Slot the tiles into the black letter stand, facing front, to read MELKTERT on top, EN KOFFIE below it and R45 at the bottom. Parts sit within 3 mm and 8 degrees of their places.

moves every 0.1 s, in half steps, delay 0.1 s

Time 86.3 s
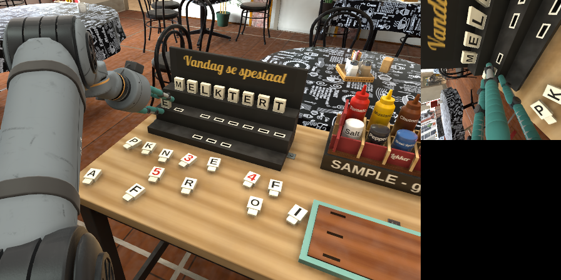C536 R467605445536558573567539437039e452533342

R492486476485498505505
R491480460474496510500
R494482440465496514500
R502492419459496515500
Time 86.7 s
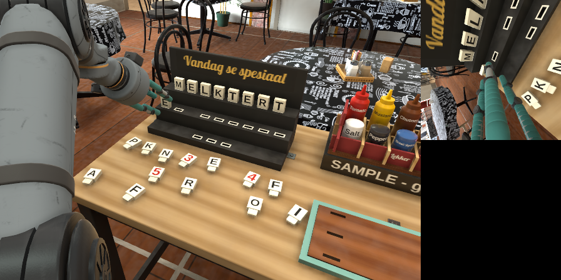C536 R466602437529572563566533432044e453519341

R513508407456494517500
R519524406456494517500
R522534412456494517500
R520540424456494517500
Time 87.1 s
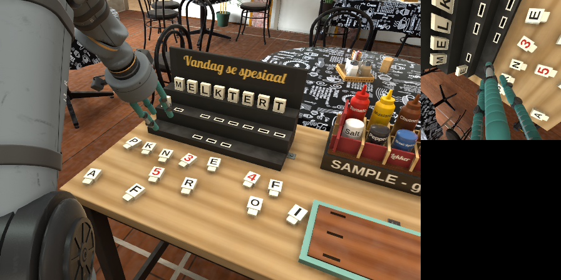C536 R470606417517590539566519427044e458508339

R517542440458494517500
R514542456460494517500
R510538469463494516500
R505534481470496511500
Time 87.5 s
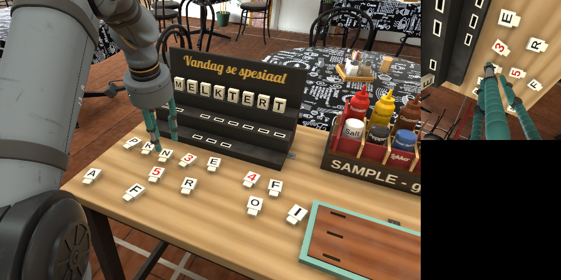C536 R473614407504599512568505427044e464515347

R502528490478498508500
R501518496487498506500
R502510498493498503500
R500506500
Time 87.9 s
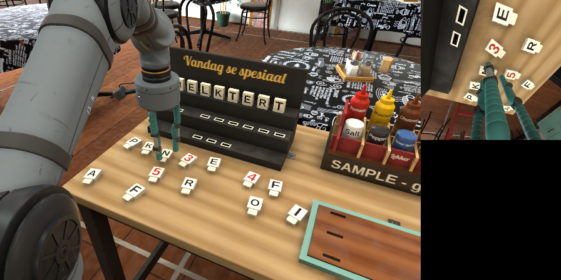C536 R473619406499600500569500428044e465522352

R500504500
hold
hold
R498506500
R496514499
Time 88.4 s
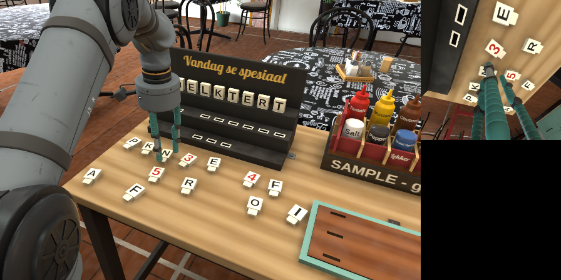C536 R473619406500600500569500428044e465523353

R496520499
R498520500
R500516500
R500510500500498500491
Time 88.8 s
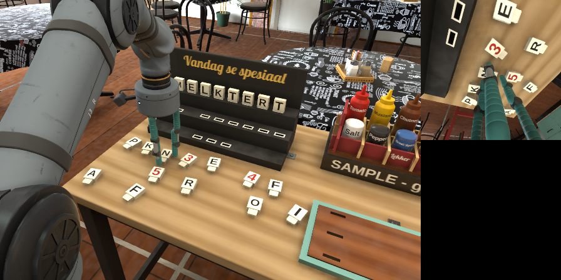C536 R472623405500600500569500428044e465525354

hold
hold
hold
R500498500500500500490
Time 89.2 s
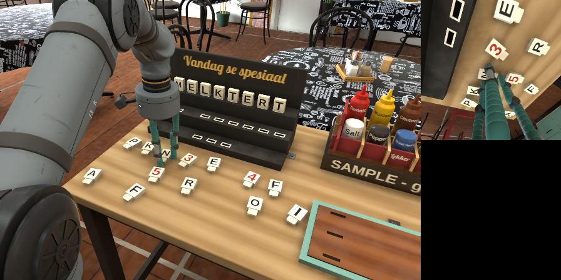C536 R472624405500600500570500429037e465525354

R498486498
R493474493500502500500
R471472468500508500500
R447478444500512500500
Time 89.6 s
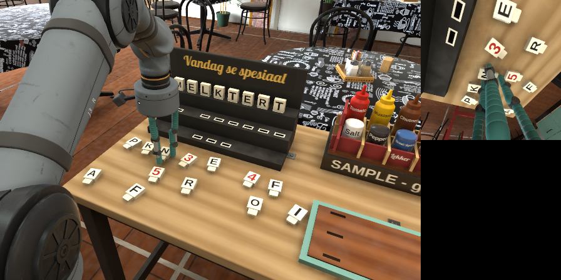C536 R471621404500600500569500427035e464520351

R430486426498516498500
R423498419498518500500
R433514431498514502500
R452524449498510502500
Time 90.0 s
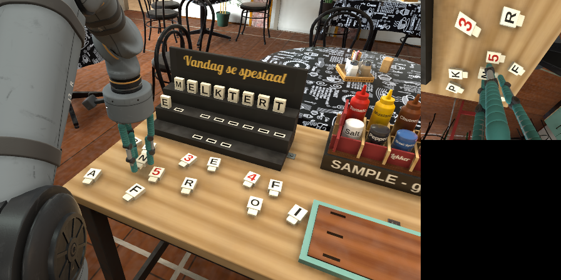C536 R455619389500600501560501420035e456509342

R475526471496506501500
R492522490498502502510
R498514498500500500509
R500506498500500500500
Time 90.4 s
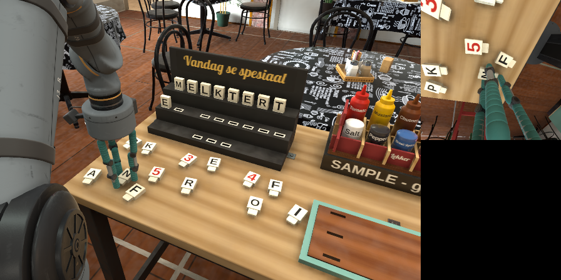C536 R451624383500600500557500418040e454509342

hold
hold
R502498502493500503500
R501494504484500507500
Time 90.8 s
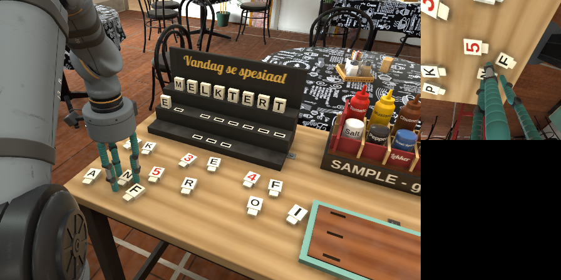C536 R451624383500600499557499418044e454510343

R502492511478500510500
R506494513471500513500
R505496515467500514500
R507496518467500516500
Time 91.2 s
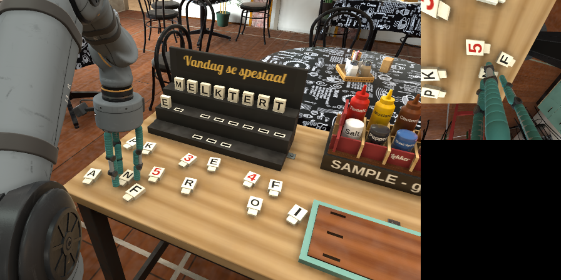C536 R452622385491598481557489419044e457520353

R505498515471500515500
R506502511476500512500
R503502507482500507500
R502502502487500504500
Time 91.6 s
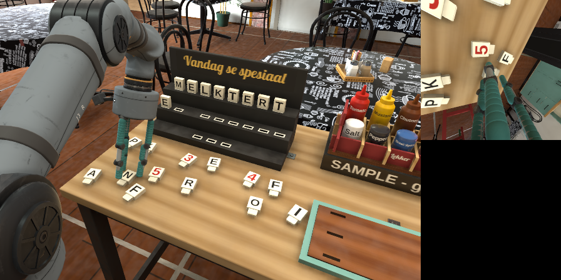C536 R453622388481590461559479422044e458539363

hold
R500502500
hold
hold
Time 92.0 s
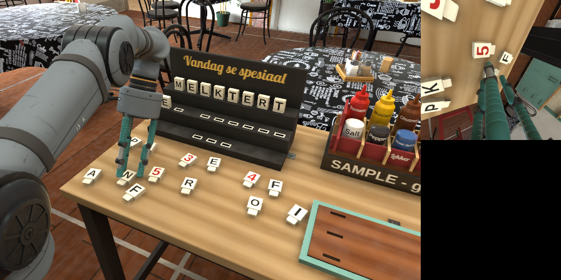C536 R453622389480588457559476423044e458543364

R502500500
R504500501500500500491
R504500501
hold
hold
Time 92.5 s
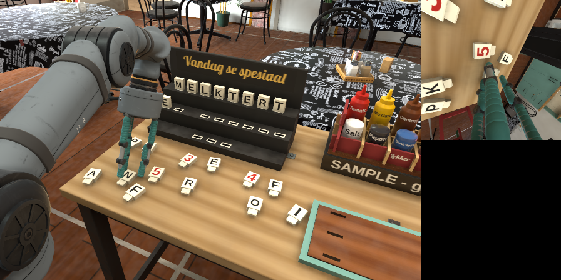C536 R454622389480588458559476423044e458543364

hold
hold
hold
hold
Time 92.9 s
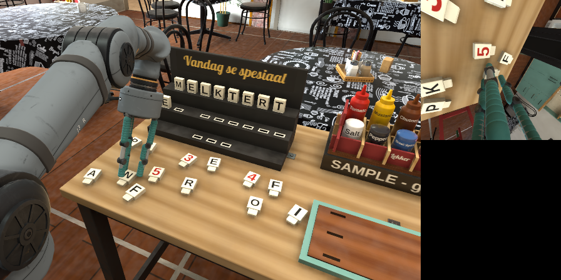C536 R454622389480588458559476423037e458543364

R500500500500500500490
R502492502504500499500
R502484502511500496500
R504470509524500490500
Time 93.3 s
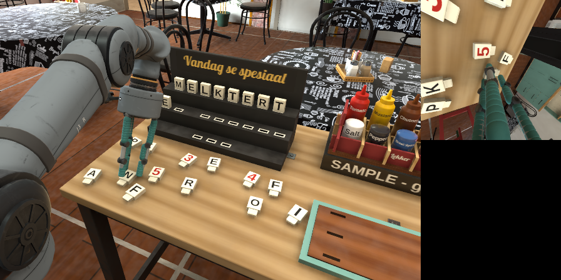C536 R454621389481589459559477422036e458538362

R507458518538500482500
R515446531548502480500
R522440547553500479500e498402420
R533440565553500477500
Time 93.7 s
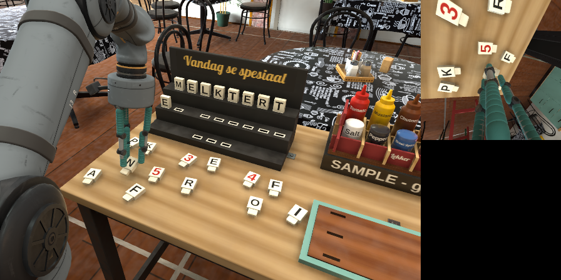C536 R456611394494599488556494418035e457513347

R539444578553500477500
R539448588553502475500
R543454591553502475500
R543464591551500475500
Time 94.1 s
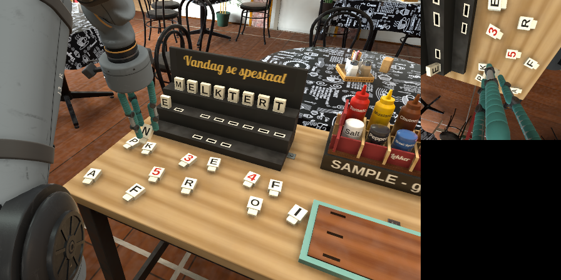C536 R464599411512595528557516419035e456504337

R543474589551500477500e504506491
R537484580549500478500e514530492
R529494564544498481500e518550491
R524502557542498481500e517576485
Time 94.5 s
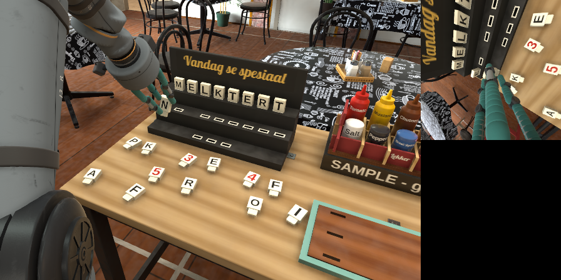C536 R473594429527577558561534428035e458509336

R521510553542500481500
R518516546542500483500
R512518533533498486500
R509514518522498492500
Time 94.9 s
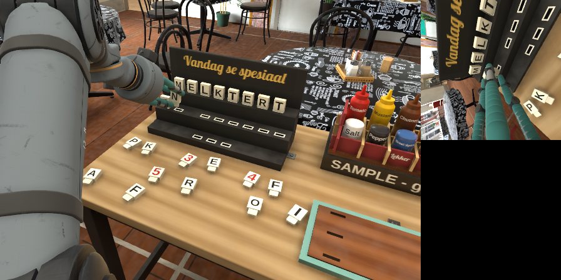C536 R477597439535554577566545439035e460529332

R507510507511500496500
R504510503
R502508502
R502506500
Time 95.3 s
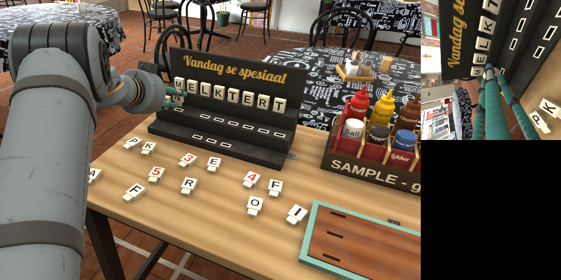C536 R478599440536547581567547443035e460534332

hold
hold
hold
R500508502498500498500
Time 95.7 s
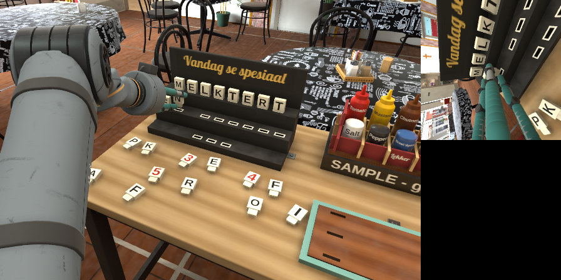C536 R478599440536547580567547442035e460534332

R500516502496500497500
R500520502
R500518500
R500518498
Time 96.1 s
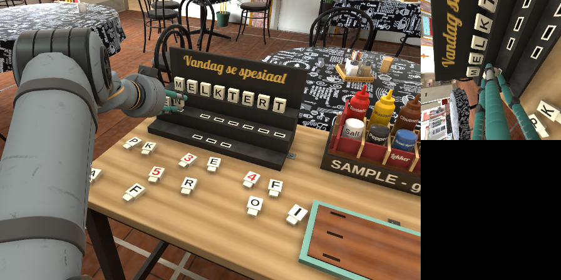C536 R478603441537548580568545442035e459537333

R502520498
hold
hold
hold
